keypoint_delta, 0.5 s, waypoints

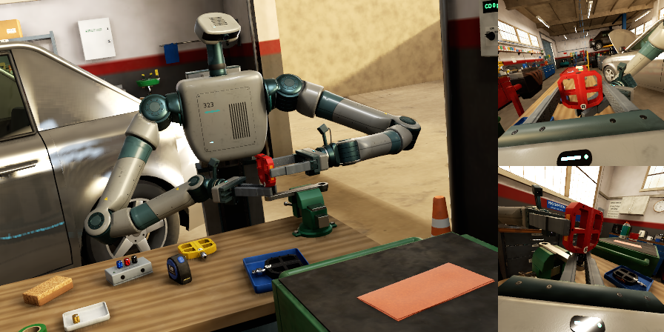R 4 438 1553, 86 0 -51, -51 -1 -86, 17. L 3 374 1557, -95 0 -32, -32 0 95, 99. Base. Camera 1398, -3 22 97, 99 13 0

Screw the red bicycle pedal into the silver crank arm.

R556500550381499375382500424 L500500500504500491498500510 B500500500
